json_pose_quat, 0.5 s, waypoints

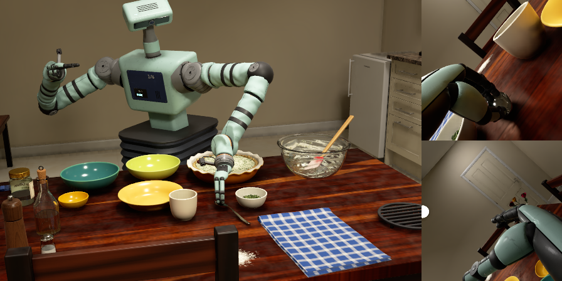R 469 -73 1167, -4 98 17, 100 4 1, 81, tips 13 -10 103, 18 89 104, 3 90 105. L 469 560 783, 30 18 -94, -82 -45 -35, 18, tips 13 -24 104, 17 -55 106, 4 -55 105. Camera 1725 1348 1405, -81 -52 -28, -54 84 -3
{"right": {"position": [0.469, -0.073, 1.167], "rotation": [0.549, -0.445, -0.464, -0.533], "gripper": 0.081, "thumb": [0.013, -0.010, 0.103], "index": [0.018, 0.089, 0.104], "middle": [0.003, 0.090, 0.105]}, "left": {"position": [0.469, 0.560, 0.783], "rotation": [0.155, -0.848, 0.499, -0.085], "gripper": 0.018, "thumb": [0.013, -0.024, 0.104], "index": [0.017, -0.055, 0.106], "middle": [0.004, -0.055, 0.105]}}

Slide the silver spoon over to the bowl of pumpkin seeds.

{"left": {"position": [0.428, 0.510, 0.783], "rotation": [0.152, -0.848, 0.500, -0.085], "gripper": 0.020, "thumb": [0.012, -0.022, 0.104]}}
